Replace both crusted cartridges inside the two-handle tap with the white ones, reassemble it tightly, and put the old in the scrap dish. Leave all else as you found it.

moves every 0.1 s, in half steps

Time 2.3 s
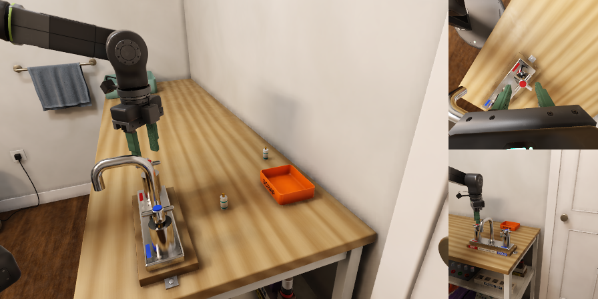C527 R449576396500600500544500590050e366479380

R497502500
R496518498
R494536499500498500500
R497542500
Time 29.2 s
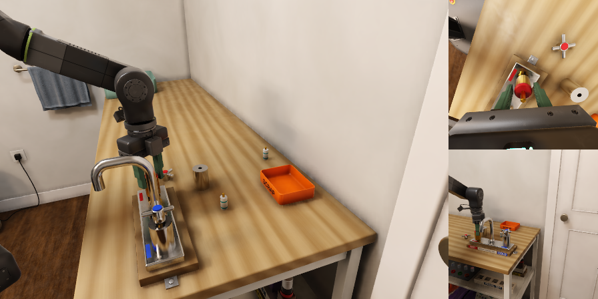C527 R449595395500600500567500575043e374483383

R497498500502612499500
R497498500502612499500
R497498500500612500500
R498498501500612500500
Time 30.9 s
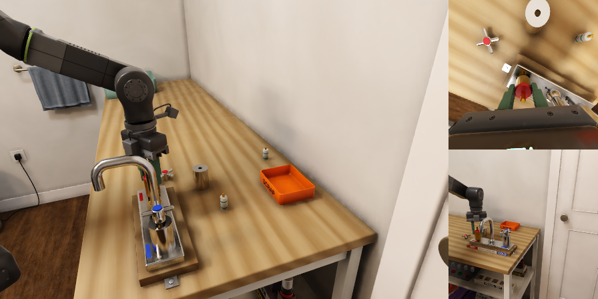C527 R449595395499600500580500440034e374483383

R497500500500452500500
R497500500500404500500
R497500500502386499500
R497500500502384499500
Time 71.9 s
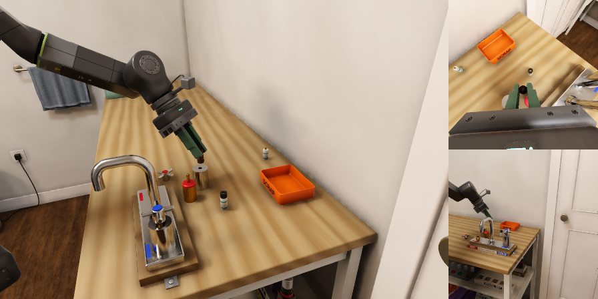C527 R483581403551584481466499406016e375485389

R603516524501500502500
R602514522501500502500
R600514524501500502500
R600514524
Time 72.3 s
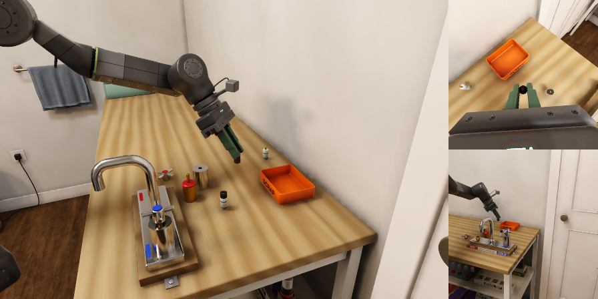C527 R506585409549585481466499406016e393500396

R600514524503500500500
R600516524
R594522523
R583528519500500500500
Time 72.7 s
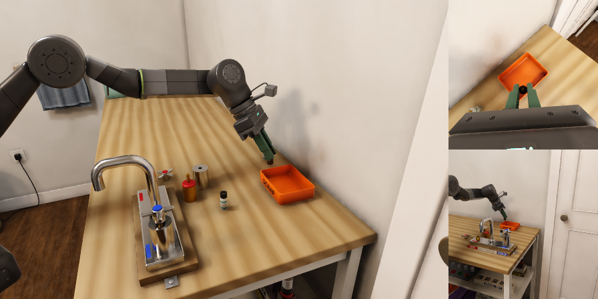C527 R528590414548586482466500406016e410521401

R557528512
R529528507
R510512502
hold
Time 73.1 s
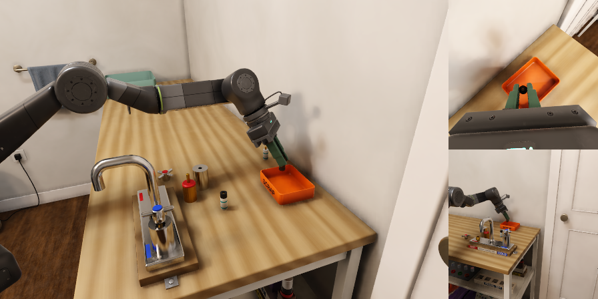C527 R534596416548586482465500406016e417536404

hold
R497498500
R497500500
R497512500
R497528500
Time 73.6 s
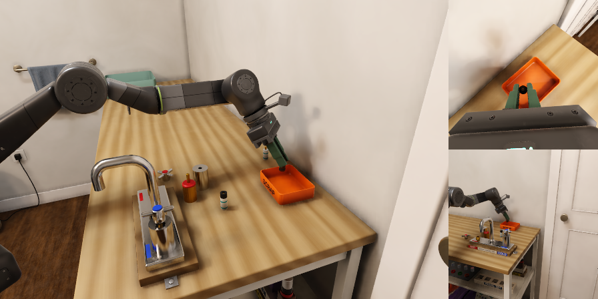C527 R534597416548586482465500406016e417536404

R497540500
R497540500
R497530500
R497518500501498502500
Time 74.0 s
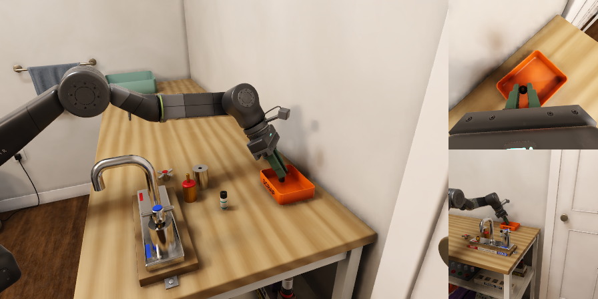C527 R534605416548586482465500406016e418538404

R497506500
hold
hold
R497498500499500498515
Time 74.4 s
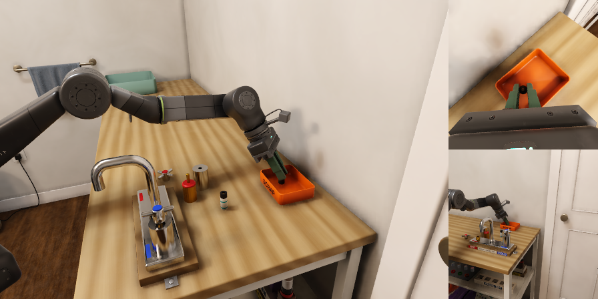C527 R534607416547586483466500406016e418539404

hold
hold
hold
hold
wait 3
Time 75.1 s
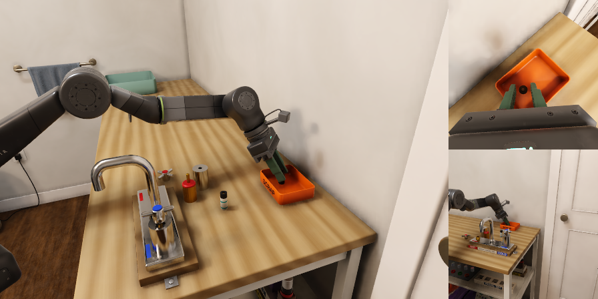C527 R534607416548586482466499406031e418539404

R496478498
R496458498
R496448498503502500500
R495450497503502503500
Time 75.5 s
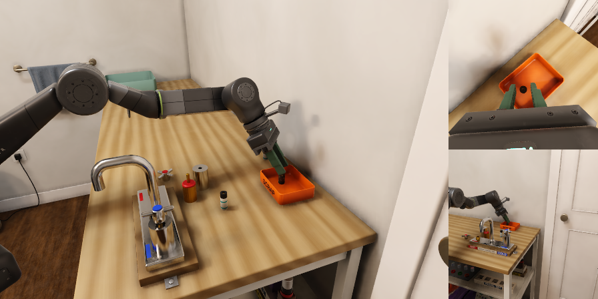C527 R534600416547586483466500406031e417537404

R483456488502502506500
R466466481504504507500
R447480471506508513500
R433490462508512522500
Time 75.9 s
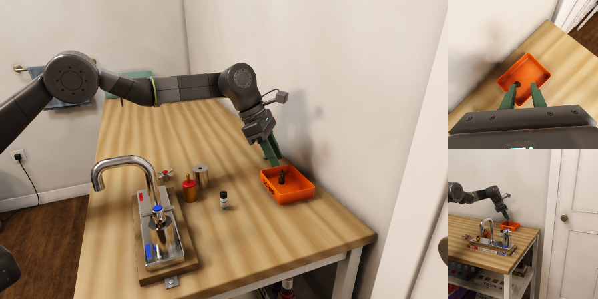C527 R528593412541590484463500407031e414528401

R422498456512514527500
R415502451516516531500
R413504448517518533500
R411508449518518532500
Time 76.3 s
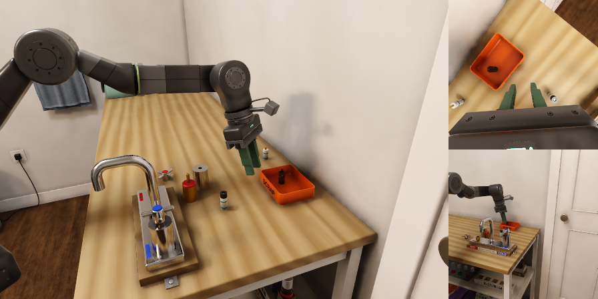C527 R510594401519598490452501412031e410517393

R415510451516516528500
R423512457513512523500
R443516469510508515500
R465516480505506509500
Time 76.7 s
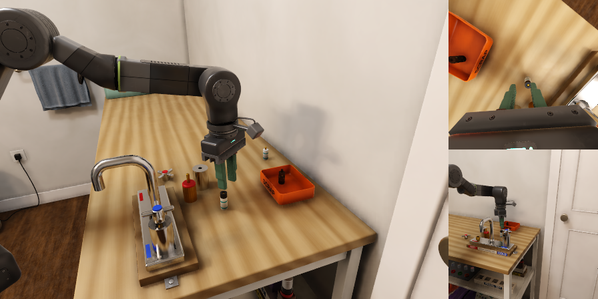C527 R495597392502600499444501417031e406509385

R484510490
R493502498
R497498500
hold
hold
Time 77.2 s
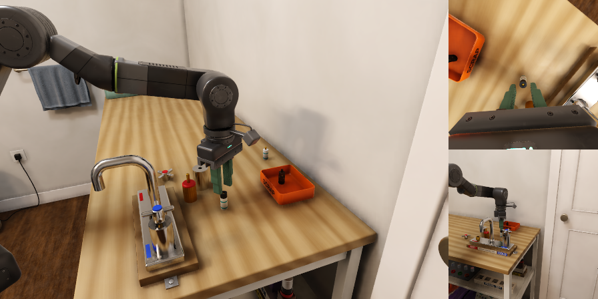C527 R493598391500600500443500418031e406508385

hold
R497520500
R497542500
R497548500
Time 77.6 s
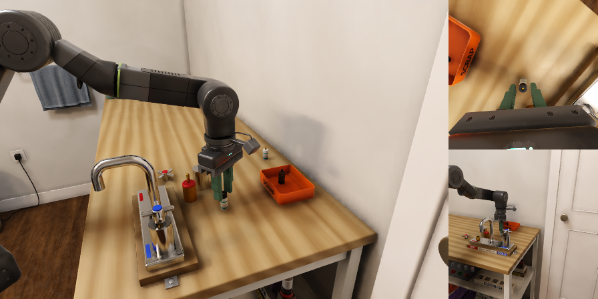C527 R493604391500600500443500418031e407510385

R499538498
R497522500
R497506500
hold
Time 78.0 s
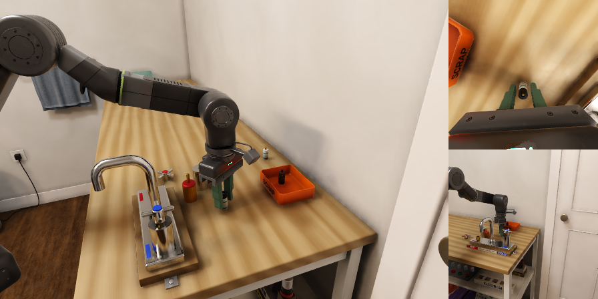C527 R493609391500600500443500418031e408512386

R499496498500500500470
hold
hold
R497498500
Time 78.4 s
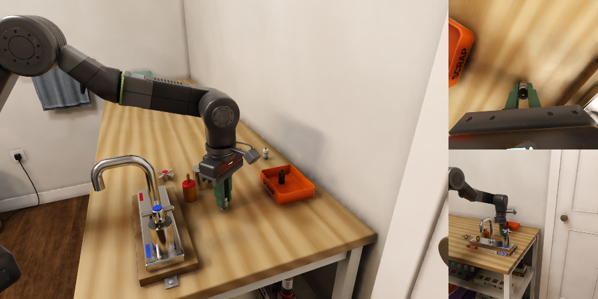C527 R493609391500600500443500418016e408512385

hold
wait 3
R497476500
R497450500502498499500
R497426500502496499500
